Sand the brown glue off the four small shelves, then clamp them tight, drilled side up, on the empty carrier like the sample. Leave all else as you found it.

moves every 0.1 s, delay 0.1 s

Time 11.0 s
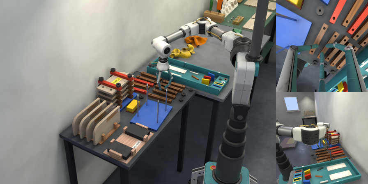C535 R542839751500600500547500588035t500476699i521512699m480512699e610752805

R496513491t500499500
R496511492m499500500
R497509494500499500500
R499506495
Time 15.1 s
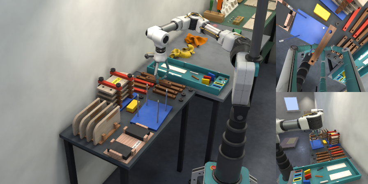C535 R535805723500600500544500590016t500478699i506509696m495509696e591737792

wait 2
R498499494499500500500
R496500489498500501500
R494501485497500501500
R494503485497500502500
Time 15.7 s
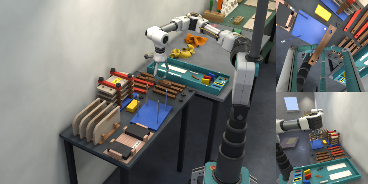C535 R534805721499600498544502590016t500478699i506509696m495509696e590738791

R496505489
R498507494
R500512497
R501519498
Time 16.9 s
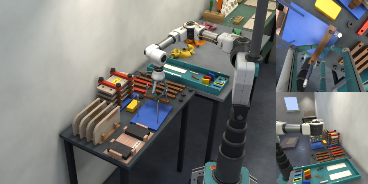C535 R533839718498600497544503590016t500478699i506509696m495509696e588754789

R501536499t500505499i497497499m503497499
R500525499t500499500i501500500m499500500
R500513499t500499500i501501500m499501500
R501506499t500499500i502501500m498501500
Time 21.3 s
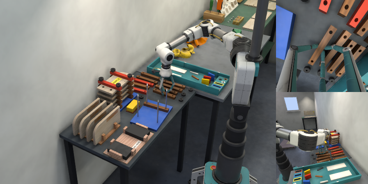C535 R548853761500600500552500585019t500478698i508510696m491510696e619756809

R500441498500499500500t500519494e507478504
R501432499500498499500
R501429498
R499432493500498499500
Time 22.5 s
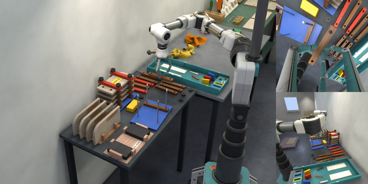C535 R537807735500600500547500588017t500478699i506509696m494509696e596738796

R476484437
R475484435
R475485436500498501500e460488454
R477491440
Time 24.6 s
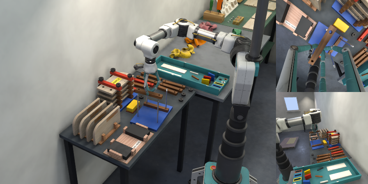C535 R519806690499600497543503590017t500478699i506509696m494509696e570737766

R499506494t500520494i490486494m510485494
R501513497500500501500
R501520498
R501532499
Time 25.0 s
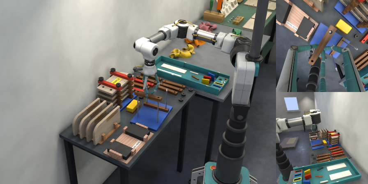C535 R519810689498600496542504591017t500478699i506509696m494509696e569739765

R500541499
R501548499501500500500
R501551499
R501552498
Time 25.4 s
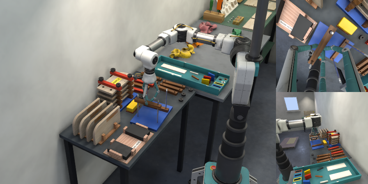C535 R518826689498600497542504591017t500478699i506509696m494509696e569747765

R501552499
R501548499501500500500
R501543499t500515496i493490496m508490496
R501533499t500505499i498496499m503496499
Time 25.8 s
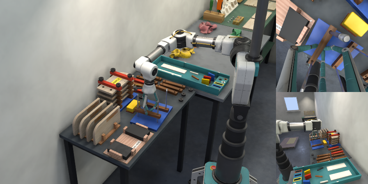C535 R518843689499600498542503591017t500478699i506509696m494509696e569756763

R501523498500500500500t500499500i501500500m499500500
R501512499t500499500i501501500m499501500
R501506499t500499500i502501500m498501500
Rt500499500i502501500m498501500
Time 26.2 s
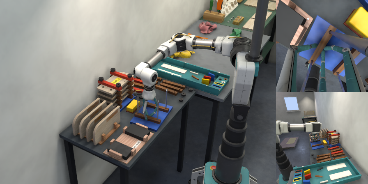C535 R518850689499600498542503591021t500475699i507511697m492511697e569760762

Rt500495500i508503501m492503501
Rt500492500i514504502m486504502
Rt500494500i513503502m487503502
Rt500499500i509502501m491502501
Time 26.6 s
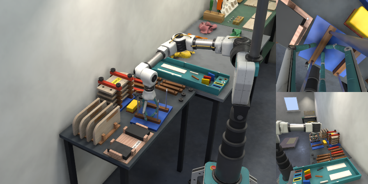C535 R518850689499600498542503591042t500468699i520514698m480514699e569760762

R501496499500501500500t500503500i505501501m495501501
R501484498500509501500i503500501
R501469498500520502500e501481507
R502452498500531503500
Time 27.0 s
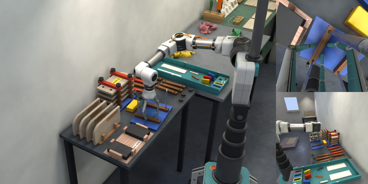C535 R518846689498600497551503586046t500471699i525515699m475515700e569757763

R502440499500539504500
R502432499500544504500
R502429498499546504500
R502430498499545504500
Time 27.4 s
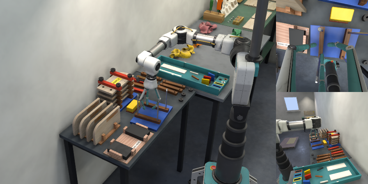C535 R518824689492600500585507551045t500471699i525515700m477517700e569745766

R501433497499545504500t500502500i498498500m501496500
R498440502500545504500i497498499m504496499
R494449509500546504500t500508498i489494497m512492497
R486466522500547504500t500501500i499500500m500499500
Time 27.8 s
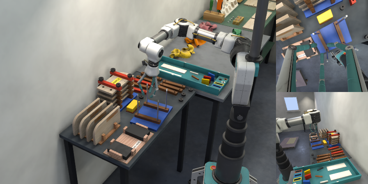C535 R517803690487599504599513500035t500474699i521512698m481511698e570733765

R480483533500547504500t500507498i492496498m507496498
R473500544500546504500t500498502i504502502m495503502
R470509548500544504500t500498501e506500510
R473513545500539504500e505505510
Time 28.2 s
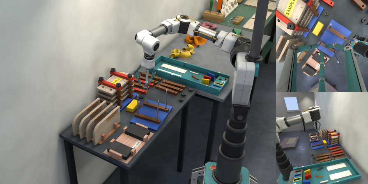C535 R509800704487599511583517447034t500475700i520512699m480511699e572731767

R477511537500531504500t500499500e503503506
R486507523500520503500m499501500e501505504
hold
hold
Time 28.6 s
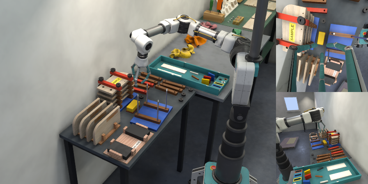C535 R502803715488598514564519426038t500474699i522512700m478513700e572732769

hold
hold
B504501504
B514505517
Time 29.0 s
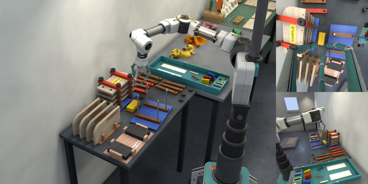C535 R502803714487598514564519426038t500474699i522512700m478513700e571732769

B527510535
B539515550
B546518559
B549519563
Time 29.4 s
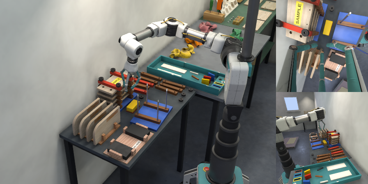C535 R480804690486598512574519435038t500474699i522512700m478513700e542732752

R502498497501500500500 B547518561
B541515552
B529510538
B515505520
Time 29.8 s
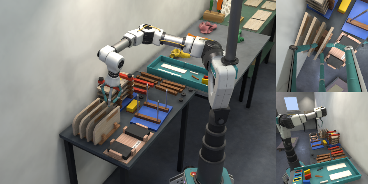C535 R460804658484598511583519448038t500474699i522512700m478513700e512732731

hold
hold
hold
hold
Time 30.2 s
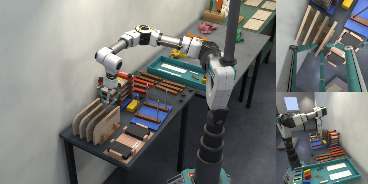C535 R460803658484598510584519449038t500474699i522512700m478513700e510732731

hold
hold
hold
hold
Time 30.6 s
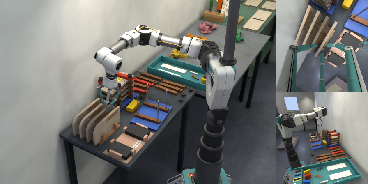C535 R460804657484598510584519449038t500474699i522512700m478513700e510732730

hold
R501500499
R501509499
R501520499
R501531500
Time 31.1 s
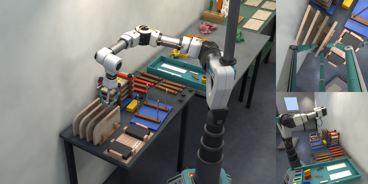C535 R460805657484598510584519449038t500474699i522512700m478513700e510734730

R500535500
R500535500
R500531499
R501520499
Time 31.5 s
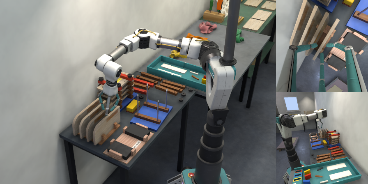C535 R460817657484598510584519449038t500474699i522512700m478513700e509740730

R501509499
hold
R501499499
hold
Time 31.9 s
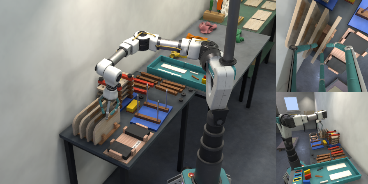C535 R459821657484598510584519449038t500474699i522512700m478513700e509741730

R501500499
R501505498
R501512497
R501520497
R501525497t500503500i497499500m503498500
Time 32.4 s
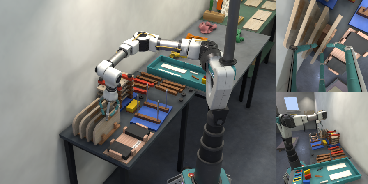C535 R459825657484598510584519449038t500474699i522512700m478513700e509743729

R502523497t500508500i492496500m508495500
R501518498t500512500i489494500m511494500
R501510499t500501499i498499499m502499499
Rt500509496i488492494m513493494
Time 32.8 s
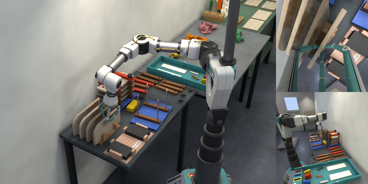C535 R459832656484598510584519449020t500482700i513508700m487508700e509747728

R501501499t500525489i471482484m530482484
Rt500539482i455474472m545473472
Rt500540481i461474474m538474474
Ri461473474m538473474
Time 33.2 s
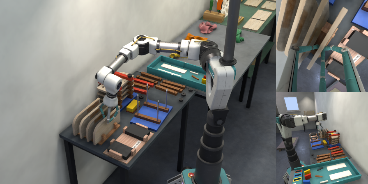C535 R460833656484598510584519449008t500485697i504507695m497507695e509747728

R500496500499500499500t500539482
R500491500498500498500
R499483500497500496500
R500474500496500494500
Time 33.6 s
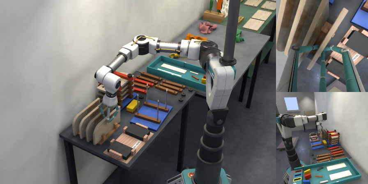C535 R459831656487599508584515448008t500485697i504508696m497508695e509747729

R505470497493500490500
R511469493491500486500
R522475486488500481500
R533482479485500477500
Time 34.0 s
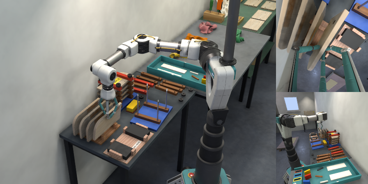C535 R463822654502600498585497447008t500487696i505507697m499508696e509746730

R544488472483500473500i460473472
R548493470481500470500
R546500471481500470500m536472473
R539508476482500471500
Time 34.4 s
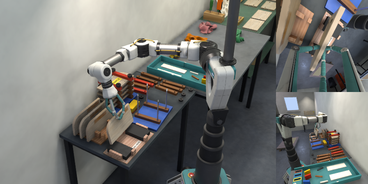C535 R481819643536591478577458452008t500486696i505507697m499508696e510756730

R527516483484500475500
R516520490487500480500
R508516495492500488500
hold
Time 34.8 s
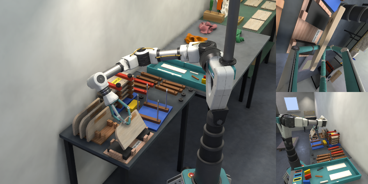C535 R489824638557574465563433461007t500486696i505507697m499508696e511769727

hold
hold
hold
R501502498502502498500t500536484i461473473m535473474
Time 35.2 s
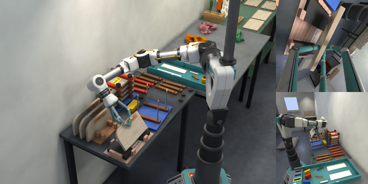C535 R490825638558573464562432462007t500486696i505507697m499508696e511770727

R501504497504503497500t500535484i462474474m534473475
R501508497506504496500t500534485i463475475m533474476
R501510497506504496500t500531487i467477478m530476480
R501512498505503497500t500525491i474481485m522480486
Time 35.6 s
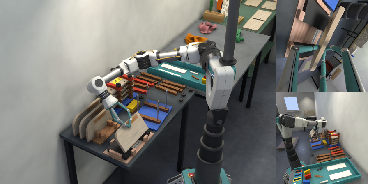C535 R490828637559573466558432455008t500486696i505507697m498508696e511771724

R502512498t500517495i482487491m515486492
R501510499t500506498i494496497m505495497
R499507500t500501499i500501500m501500500
R498506501t500500499i501501500m500501500
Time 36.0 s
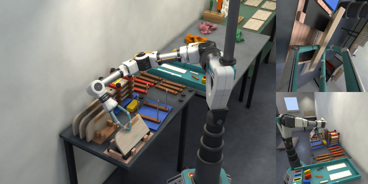C535 R489832637560573467556432453010t500484697i506507697m497508696e511772723

R498506501t500502499i499500500
R499507501t500501499i499500499m500500499
R500506501t500499499i501501499m498501499
R500506500t500491501i512505501m487505501
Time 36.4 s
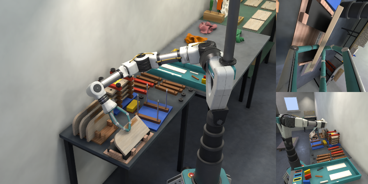C535 R488834638560573467556432453014t500481697i507508697m496509696e511773722

R501506499t500493502i509503502m489503502
R501507499t500488502i512505502m485504503
R502508498t500491501i508503501m490502502
R502508498t500488501i510504501m489504501
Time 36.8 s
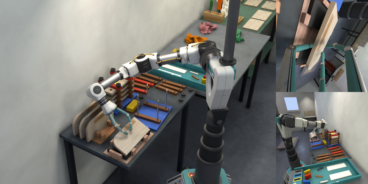C535 R488837638560573467556432453043t500465699i521514699m480514699e512775721

R502509498t500492500
R503510498t500492500i507503500m493503500
R503511498t500493499i507503500m493503500
R503511498
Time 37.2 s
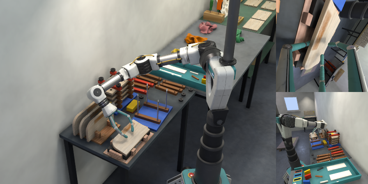C535 R489841637560573467556432453065t500452700i530517699m470517699e512776720

R503511498t500499500i503502500
R503510498t500503500
R503510498t500505500
R500509499t500507500
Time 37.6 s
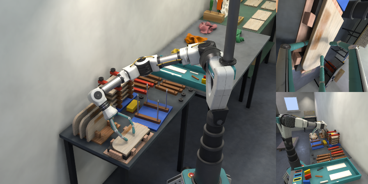C535 R489845637560573467556432453071t500450699i533519699m467519699e513778719

R496508502t500508500
R488504507t500507500
R482501512t500502500
R479499514t500501500i499499500m500497500
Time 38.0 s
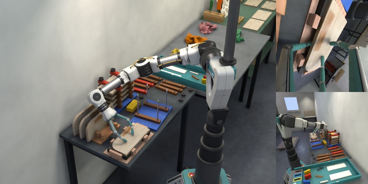C535 R486847639560573467556432453066t500459699i533519699m467522699e512778716

R481498513t500513498i483490497m516488497
R488498508t500524495i470483492m529480492
Rt500500501i504502501m497499501
Rm484504503
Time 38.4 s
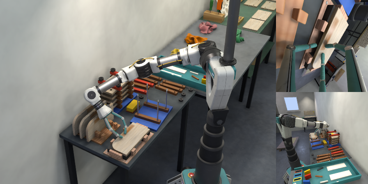C535 R480847642560572466556432453026t500475697i513508695m486512695e512777713

R501500500t500486503i523513505m475509505
Rt500496500i507504501m483504502
R501497499m489502501
R501485499t500498500i501500499m492501500
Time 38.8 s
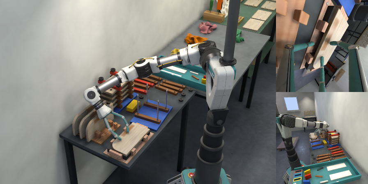C535 R480847642560573467556432453070t500461699i534520700m460522700e512777713

R502469500m497500499
R502453503500499501500m505499499
R504446507500497502500m508498499
R505448516500492504500
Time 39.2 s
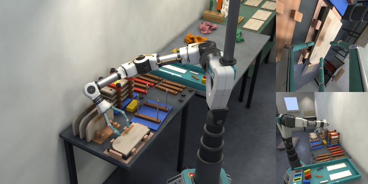C535 R480834643560573467558433454070t500460700i535520699m462521699e510771718

R508456526499487506500
R510466540499480509500
R513474552499475512500
R514478559499471514500
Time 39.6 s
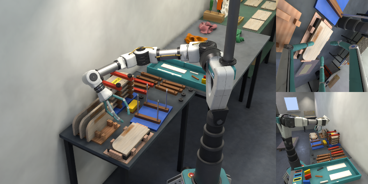C535 R482821657557579479573439468069t500460700i535520699m464520699e510762729

R515480562498470515500e511472548
R516481563498469515500e514466549
R517481564499469514500e520466552
R517481564499469514500e525471553
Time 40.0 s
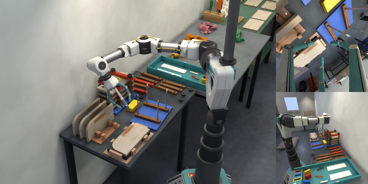C535 R486815680546589496589454500069t500460700i535520699m464520699e515751748

R517482564499470514500
R517482563499470515500
R517485561499470515500
R516495554499469515500
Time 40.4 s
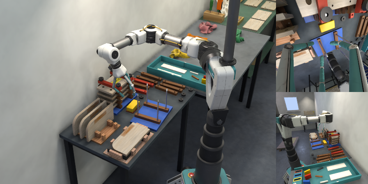C535 R490810704528596508590471533069t500460700i535520699m464520699e527744767

R514509543499469515500
R510527528499470514500
R508542516499471514500
R506555506499472514500
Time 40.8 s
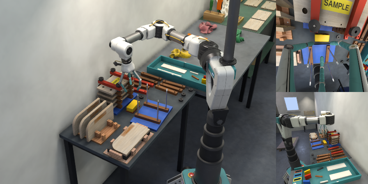C535 R492818716507599512575487565069t500460700i535520699m464520699e538746780

R505560502499472514500
R505556500499475513500
R504547499499479510500
R503529499499486507500
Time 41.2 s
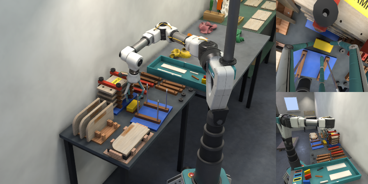C535 R492838717488599510553498585069t500460700i535520699m464520699e545752785

R502513499
hold
hold
hold
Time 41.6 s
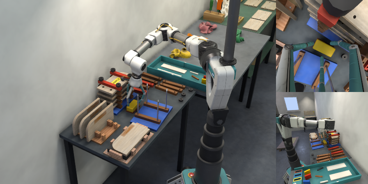C535 R492842717485598509548500588069t500460700i535520699m464520699e547754786

R501499499
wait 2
R501505498
R500512497500499500500
R500520497
R501523497t500503500i498499500m502499500
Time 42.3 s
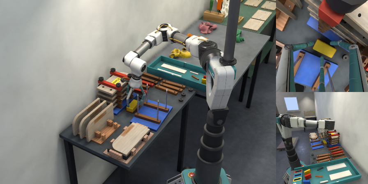C535 R492846717485598508547500588069t500460700i535520699m464520699e546755786

R501521498500499500500t500509500i493496500m507496500
R501515499t500512500i490494500m510494500
R501508499t500512500i490494500m510494500
Rt500501500i499500500m501500500
